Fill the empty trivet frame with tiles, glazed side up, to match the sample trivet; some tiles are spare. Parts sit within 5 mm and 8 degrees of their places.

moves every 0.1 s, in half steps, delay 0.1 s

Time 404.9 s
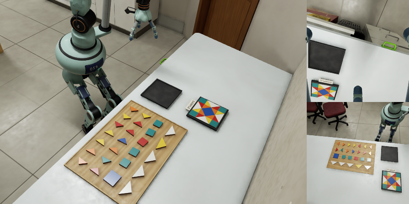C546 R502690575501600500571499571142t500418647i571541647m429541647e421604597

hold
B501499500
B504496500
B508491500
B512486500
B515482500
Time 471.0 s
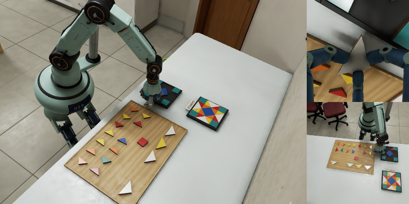C546 R518744497500600499584500446028t500478632i519511632m481511632e458620501

R509502611
R509504595
R508508574
R507514554501498498500
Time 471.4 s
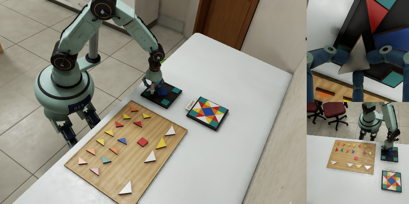C546 R521745521500600500584500446028t500478632i519511632m481511632e461621510

R504514534
R502510518
R500506506
hold
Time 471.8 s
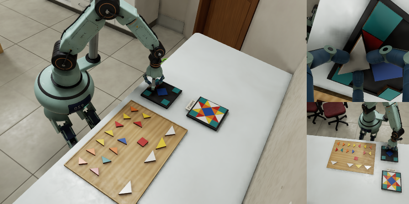C546 R522747530500600500585500447028t500478632i519511632m481511632e464622514

R500500500
Rm506494496
hold
R501504498500502500500
R501508496
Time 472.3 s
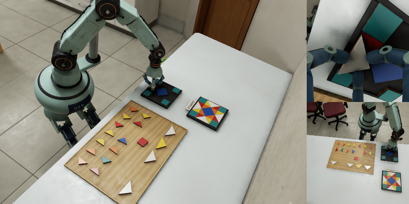C546 R522748530500600500585500447028t500478632i519511632m481511632e464623514

R501510498
R500510500
R500508500
R499504502
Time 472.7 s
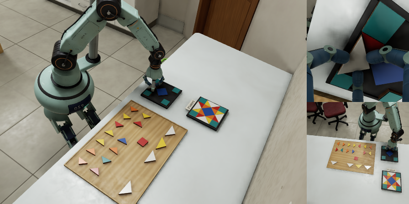C546 R522750530500600500584500446028t500478632i519511632m481511632e465624514

R499502502
hold
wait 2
Rt500503498i497497498m503497498
Rt500501500i499500500m501500500
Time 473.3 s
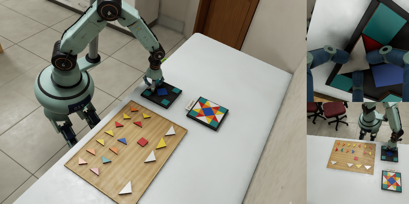C546 R522750530500600500584500446028t500478632i519511632m481511632e466624514

Rt500498500i502501500m498501500
Rt500497500i503502500m497502500
hold
hold
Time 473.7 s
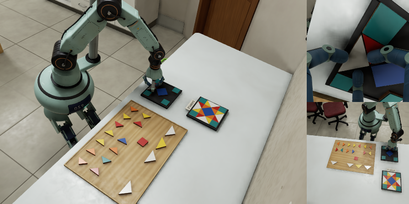C546 R522750530500600500584500446033t500475632i521512632m479512632e466624514

hold
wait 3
R500486500t500502500i499499500m502499499
R499474497500504500500t500504499i496497498m505497498
R491470484500522500500t500507498i492495496m508495496
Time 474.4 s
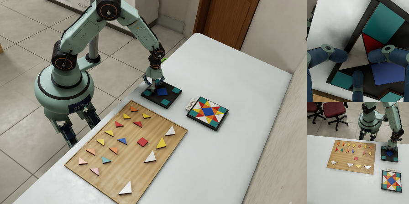C546 R522748530500600500584500446033t500476632i521513632m479512632e465623514

R480474467500540500500t500499501i501500501m499501501
R468484443500556500500i503502502m497502502
R456494424499566502500t500497502
R445498409499570502500i501501501
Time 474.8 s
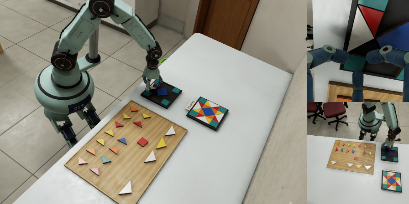C546 R516744521500600500561500421031t500476633i520512632m480512632e459619511

R440500398500570500500
R437500395500570500500
R439500396497568501500
R439502396497568501500
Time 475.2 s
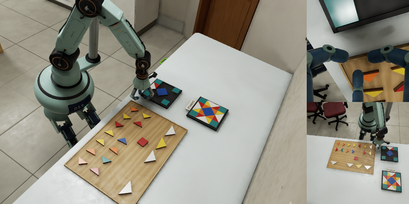C546 R503744499500600501513501401032t500476633i521512632m480512632e450615502

R441508396497570501500
R447512409497570501500
R454514423497568501500
R466514442497556501500
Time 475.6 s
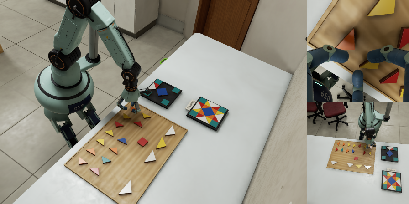C546 R491746478500600501462501408032t500476633i521512633m480512632e444613496

R478514462497544501500
R490510481499524502500
hold
R500500500
